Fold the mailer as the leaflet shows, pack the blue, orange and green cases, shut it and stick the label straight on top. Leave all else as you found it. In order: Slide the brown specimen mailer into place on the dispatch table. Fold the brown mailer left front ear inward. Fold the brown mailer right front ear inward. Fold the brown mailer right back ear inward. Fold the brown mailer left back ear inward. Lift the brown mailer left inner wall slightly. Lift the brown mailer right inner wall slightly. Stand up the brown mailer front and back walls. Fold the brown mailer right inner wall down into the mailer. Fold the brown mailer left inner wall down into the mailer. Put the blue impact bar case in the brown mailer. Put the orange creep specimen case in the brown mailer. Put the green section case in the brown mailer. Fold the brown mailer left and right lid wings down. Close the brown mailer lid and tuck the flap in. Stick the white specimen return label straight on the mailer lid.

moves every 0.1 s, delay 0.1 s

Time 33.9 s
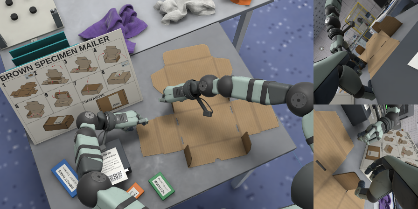C567 R508806386487595529401491487010t514523591i515555591m505537562r492534556e592726349 L480817365539592510411540477022t513485590i513437592m505463562r492466555e457746296

R501503499 L502498499498500499500
R503510500 L506497499493500498500
R504515500t500503500i500497500 L507497499492500498500
R503515500t501504499i501496499
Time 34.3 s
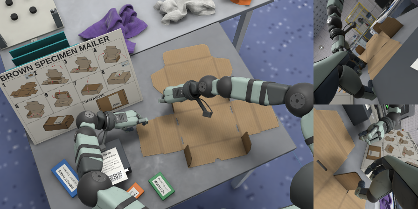C567 R508809386488595529401491486010t514523590i515555591m505537562r492534555e592727349 L480816364541591506412541475022t513485590i513437592m505463562r492466555e457747297

R502512499t501501500i500499500e499514501
Rt500503500i500497500e500510501
Ri500496501m500500501
Rt500503500
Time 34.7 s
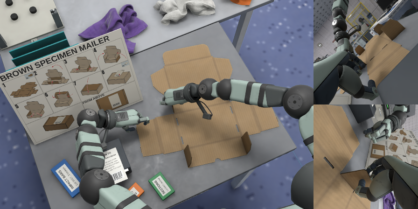C567 R508813387487595530401491487007t515526590i515553591m505537561r492534555e592731350 L481816364541591502412541474022t513485590i513437592m505463562r492466555e458747298

Ri500495500
Rt500503500i501495500
R502501499t500503500i501495500
Rt500503500i501495500
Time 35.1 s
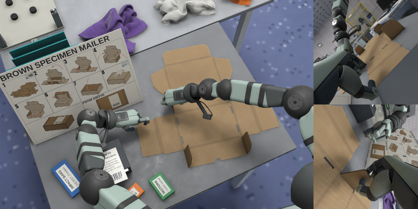C567 R508813387487595530401491486001t515529590i515547592m505537561r492534555e592732350 L481816364541591502412541474022t513485590i513437592m505463562r492466555e458747298

Rt500504500
Rt500504500i500500499
R503497499t500500499i500498498
R504488499t501507495i501491494m500500499r500500499
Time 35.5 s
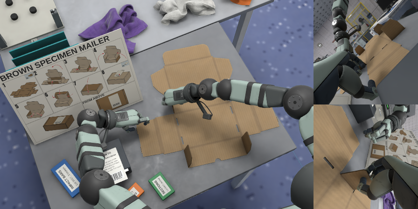C567 R508813387487595530401491486000t514532591i516545592m505537561r492534555e592732350 L481816364541591502412541474022t513485590i513437592m505463562r492466555e458747298

R504480500t502514490i503484489m500500497r500500497
R503476500t503518488i504482486
R502481499t502516489i502484488m500500497 L505499499
R502490499t502513493i502487492m500500497r500500498 L512500501
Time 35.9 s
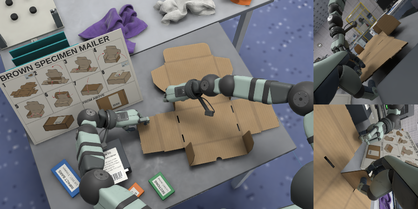C567 R509805387487595530401491486000t514532590i516543592m505537559r492534553e594726350 L481816364541591502412541474022t513485590i513437592m505463562r492466555e458747298

Rt502508495i502491494r500500498 L518500503
Rm500500497r500500498 L520500504
R501504499t502509495r500500498 L516498503
R500514498m500500498r500500498 L508495500
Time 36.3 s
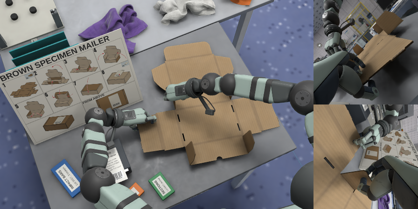C567 R510805387487595529401491486000t514532590i516543592m506537556r492534550e594725350 L488817366541591502412541474022t513485590i513437592m505463562r492466555e459746299

R499521498 L503493498502500500500
R499524498m500501498r500501498 L501493498506500500500
R501519499500499502500 L504489499510500499500
R504510500499498507500 L508481499513500498500
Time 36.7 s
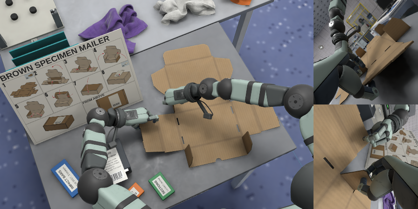C567 R508813387486595529402490486000t514532590i516544592m506537553r492535548e592732350 L489813366542590510413543477023t513485591i513437592m505463562r492466555e457743297

R508506501499497510500t503510495i502490494r500501499 L514474500513500498500
R509506501499496510500t503511494i503488492 L520470502512500499500
R508507501499497508500t503513493i503486491r500501499 L525470504512501500500e494484492
Rt504514492i504485489 L529473504512501502500t501499500e496485493
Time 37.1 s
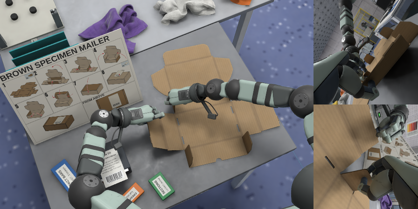C567 R510813387473592528404477482000t514532589i516544592m506538553r492536547e597735352 L496803367544587524414548485023t513485591i513437592m505463562r492466555e453738293

R503506500499499501500t504516491i504483488 L529478504510500503500e499485498
Rt504518489i504482486 L528483505506499503500
L522489504503499503500t500499499
L514494503
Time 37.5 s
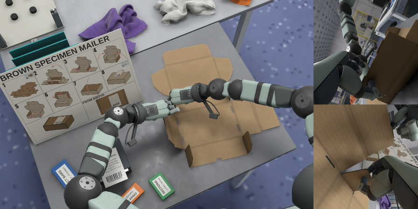C567 R510813387470591527405474481000t514532589i516544592m506538553r492536547e599737352 L507794369540584535412546490023t514486591i513437592m505463562r492466555e453731291

L499492500499499504500
L481483496498498507500
R500506499500502494500t502509496i502490494 L477481494498498508500t500499500
R496505498501505485500t500500501i500499500 L488490496
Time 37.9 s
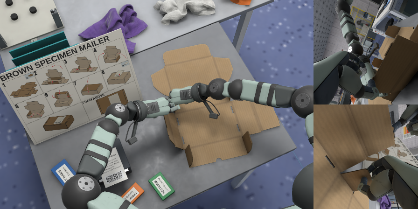C567 R510813387470592527405475481000t514533589i516544592m506538553r492536547e599737352 L503789369533588535409539488022t514485590i513437592m505463562r492466555e453725290

R495502498502505484500t500499500i500501500
R498499498501503491500 Lt500500501
R501487499t500498500i500501500e500491499 Lt500501500
R503471499i500501500e506483500
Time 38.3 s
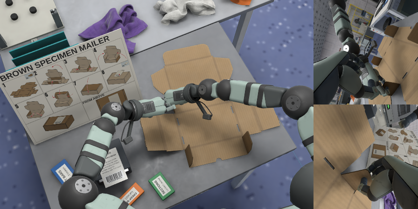C567 R508812387488595529401492486000t513531589i516545592m506538553r492536547e592730350 L501789369531589534408537487022t514485591i513437592m505463562r492466555e452722288

R514468498499499501500t500494502i499505500e516479503
R535481495496499503500t500491501i499510500m500499504r500499504
R550493494495498505500t500489501i498513500m500500505r500499505 L512500502500499502500t500497500i500504500
R555500495494498505500t500488501i498513500m500500505r500500506 L534503509499497504500t500496500i500505500
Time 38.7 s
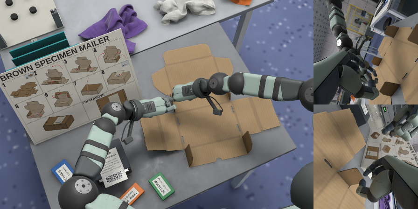C567 R518804385485595526402488486007t513525590i515552592m506537555r492535548e600723351 L502788369531589534408537487022t514485590i513437592m505463562r492466555e452722288

R554500496494498504500t500490501i499510499m500500505r500499505 L549504515499496506500i500505500
R554502498494497504500t500494500m500499504r500499504 L552506515499496507500t501496500i501505500e523496530
R554503499493497505500t500498499m500499504 L550508517499497507500e526501532
R553504500493498505500 L547512521499496506500e533502536
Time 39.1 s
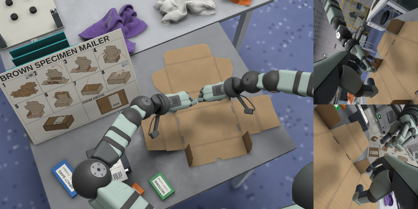C567 R541804384477596517403480483023t513514591i514563591m506537561r492534554e622721353 L521791375521592534406528482015t514481590i514443592m505463562r492466555e459719297

R553504502494498504500t500501500 L545515524499496506500t500498500e538505537
R554505502494498504500 L544518525499496507500t500498500e541508535
R553506503494498504500 L542518526499496507500t499501500i500501499e544512533
R552509505494498504500 L543518526499496506500t500498499i501505498m500500499r500500499
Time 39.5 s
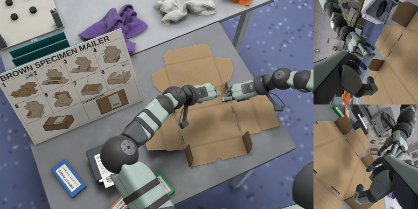C567 R566807384469595506406471483023t513515591i514564591m506536562r492534555e644725349 L543799387509594533405517476012t514478590i515445592m505463562r492466555e479722315

R550512508494497505500 L542519526499496506500t500499500i500499500m499500500r500500501
R549514510494497505500 L541519526499496507500m499500500r500500501
R548516511494498504500 L532515520500497505500i499497501m500500501r500500501
R547516511494498504500 L515506508
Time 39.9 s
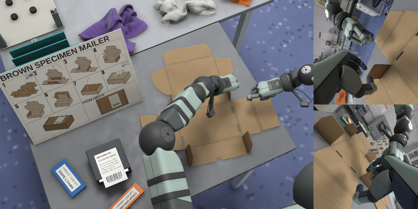C567 R585812388463593498409463482023t513515591i514564591m506536563r492534555e651731347 L559807397500595531405509471010t514477590i515444591m505464562r492466556e496727323

R536512508495498503500 L501500501
R515504502 L497498498500500500500
R502500499
hold
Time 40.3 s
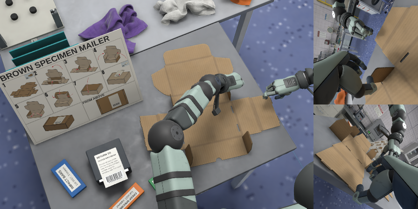C567 R597816390460591492411459483023t513515591i514564591m506536563r492534555e654741345 L560807398498595531405508471011t514477590i514444592m505464563r492466556e502729325

hold
hold
hold
R498498498
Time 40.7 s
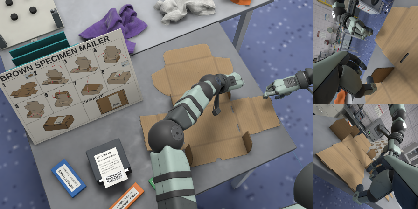C567 R597816391460591492410459483023t513515591i514564591m506536563r492534555e654741345 L561807398498595531405508471011t514477590i514444592m505464563r492466556e502729325

hold
L499499498
hold
hold
R500497498 L499506499
